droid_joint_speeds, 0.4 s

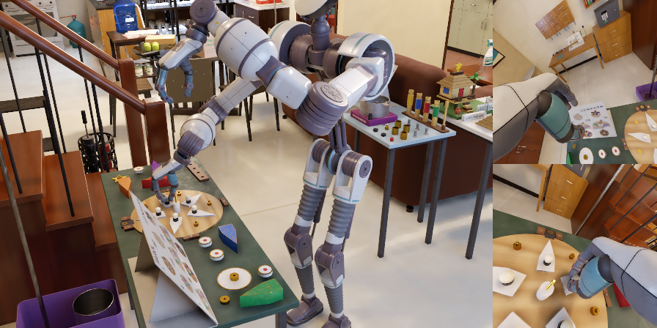R joints 34 46 -41 114 13 -92 86, 609 -298 849, 1 3 -100, 74 -67 -1, 9, tips 24 43 153, 30 70 154, 6 74 154. L joints 100 26 -58 103 58 -108 62, 695 8 1370, -1 0 -100, -100 0 1, 50, tips 22 -23 153, 30 -93 155, 6 -93 154. Torso joints 547. Camera 1436 1262 1819, -56 -70 -43, -77 64 -3

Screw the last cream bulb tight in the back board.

[0.05, -0.23, 0.05, -0.13, -0.12, -0.48, 0.44, 1.00, 0.000, 0.000, 0.000, 0.000, 0.000, 0.000, 0.000, 0.000, 0.000, 0.00, 0.00, 0.00, 0.00, 0.00, 0.00, 0.00, 0.57, 0.000, 0.000, 0.000, 0.000, 0.000, 0.000, 0.000, 0.000, 0.000, 0.001]
